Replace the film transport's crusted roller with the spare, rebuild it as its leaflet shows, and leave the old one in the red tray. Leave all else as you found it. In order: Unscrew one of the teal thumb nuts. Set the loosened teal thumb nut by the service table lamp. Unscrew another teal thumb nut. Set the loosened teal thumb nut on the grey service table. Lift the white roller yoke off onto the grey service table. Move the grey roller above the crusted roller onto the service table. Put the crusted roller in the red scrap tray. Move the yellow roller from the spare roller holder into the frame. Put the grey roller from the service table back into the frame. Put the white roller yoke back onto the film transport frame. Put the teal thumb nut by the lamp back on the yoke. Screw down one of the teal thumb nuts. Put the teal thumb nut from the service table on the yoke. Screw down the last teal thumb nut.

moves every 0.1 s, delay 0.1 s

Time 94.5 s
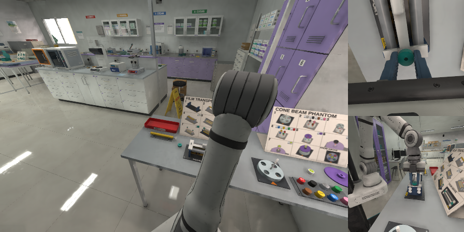C534 R573639367500600500514500599026e532526304

R500500500500443499500
R500500500500444499500
R500500500500444500500
R500500500500443500500
R500500500500443499500
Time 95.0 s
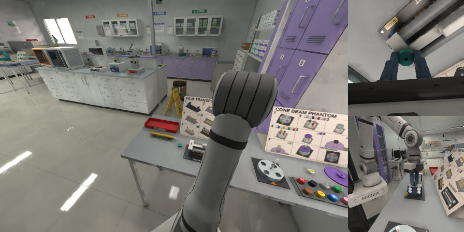C534 R573639367500600500421499562026e532526304

R500500500500443499500
R500500500500444499500
R500500500500444499500
R500500500500443499500
R500500500500443499500
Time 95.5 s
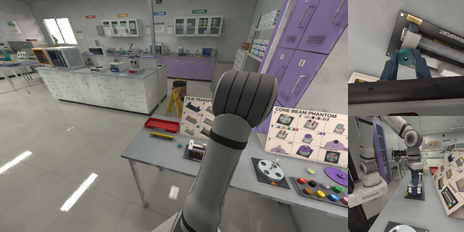C534 R573639367499600501404500473026e532526304

R500500500500444499500
R500500500500444499500
R500500500500443499500
R500500500500443499500
R500500500501443499500
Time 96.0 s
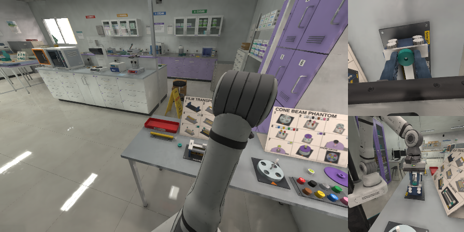C534 R573639367499600500475500403026e532526304

R500500500501444499500
R500500500501444499500
R500500500500447500510
R500500500500466500509
hold
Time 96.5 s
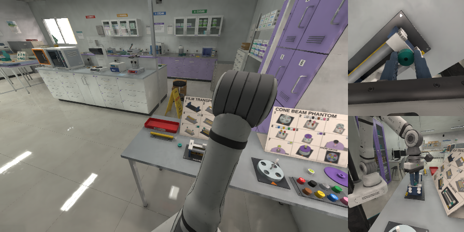C534 R573639367500600500567500426030e532526304

hold
hold
hold
R500500500500520500500
R500500500500540500500
R500500500500549500500
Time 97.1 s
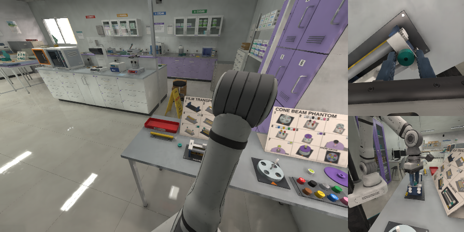C534 R573639367500600500562500421035e532526304

R500499500500549500500
R500499500500549500500
R500500500501549500500
R500500500501549500500
R500500500500549501500
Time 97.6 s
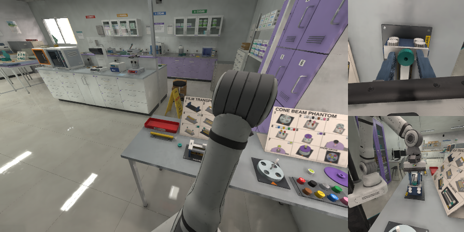C534 R573639367500600501468501405035e532526304

R500500501500550501500
R500500501500550500500
R500500500500549500500
R500500499500546501487
R500500500500535501500
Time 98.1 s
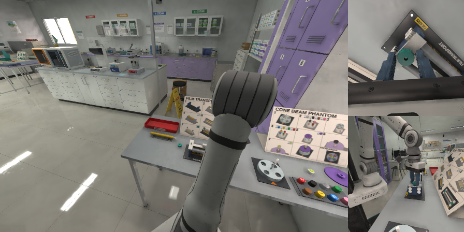C534 R573639367500600500406500467035e532526304

R500500500500518500500
R500500500500489500500
R500499500500463500500
R500499500500450499495
R500499500500448499500
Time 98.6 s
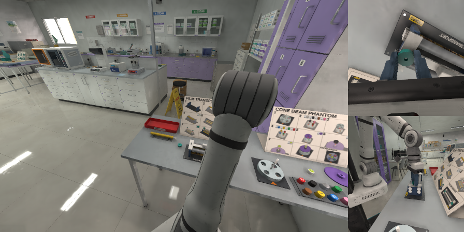C534 R573639367500600500410500457026e532526304

R500499500500448499500
R500499500500448499500
R500498500500448499500
R500498500500448499500
R500498500500448499500
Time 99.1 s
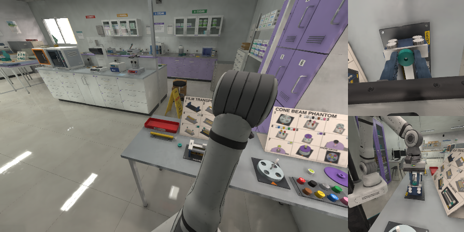C534 R573639367500600500484500401026e532526304

R500498500500448500500
R500498500500448500500
R500497500501452500500
R500498500500470500500
R500500500500489500500
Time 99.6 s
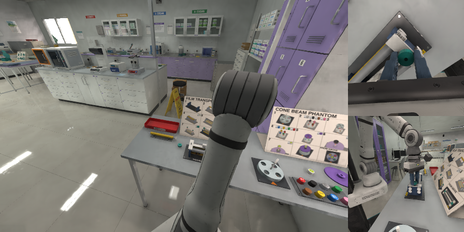C534 R573638367500600501567500426026e532526304

hold
hold
R500491499
R501483499500501500500
R507484494500507500500
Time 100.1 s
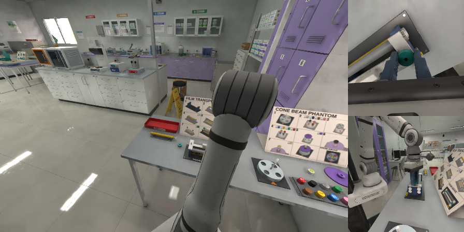C534 R573637367500600500570500429026e531526303

R515493489500515500500
R526508481500529500500
R533521475499541500500
R534534474499547500500
R530542477500545500500
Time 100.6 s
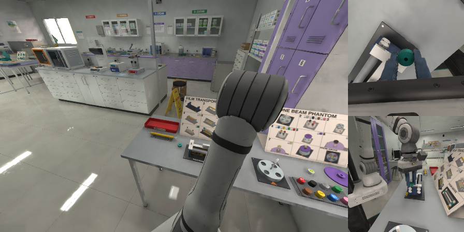C534 R585639358500600500528500404026e537527302

R521543484500534499500
R512539491500522499500
R504529497500511499500
R501518499
R499508499500500500500
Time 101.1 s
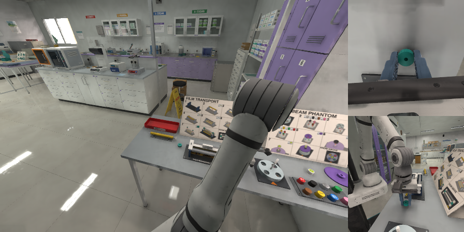C534 R592659352500600500483500402026e547532309

hold
hold
R500500500500500500500
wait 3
R500500500500500500511
hold
hold
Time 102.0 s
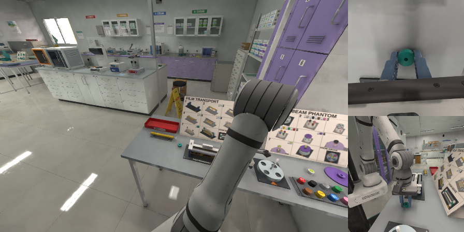C534 R593659352500600500483501402029e547532309

hold
R500497500
R500489500
R497478501500500500493
R492468504
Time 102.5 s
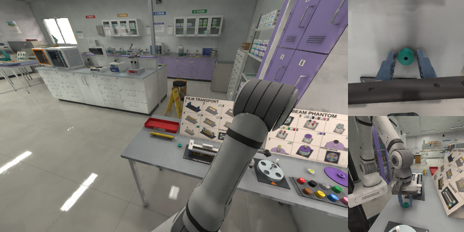C534 R592656352500600500483501402037e545530306

R484462508500501501500
R472462514500502501500
R462465519500503500500
R456469522499504500500
R454474524500505501500
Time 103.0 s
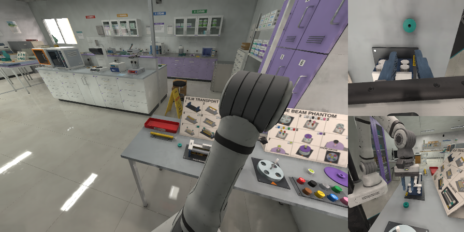C534 R579637359501600500479500402030e531525299

R452480525500505501500
R451486525500504501500
R453493524500503501500
R462502520
R476514513500501501500
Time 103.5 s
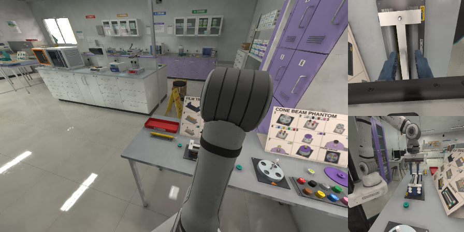C534 R556629371500600500472500404030e523523298

R488523506
R496525502
R499520500500500500477
R500510500
R500503500
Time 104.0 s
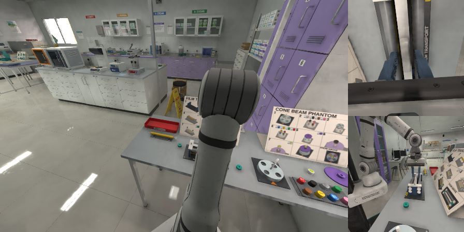C534 R549639374500600499471499404023e524525305

hold
hold
hold
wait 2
R500491500
R500482500
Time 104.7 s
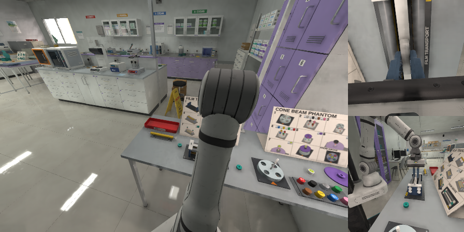C534 R549639374500600499471499404013e524525304

R497476500
R492475501
R477479502
R462484503
R451491504
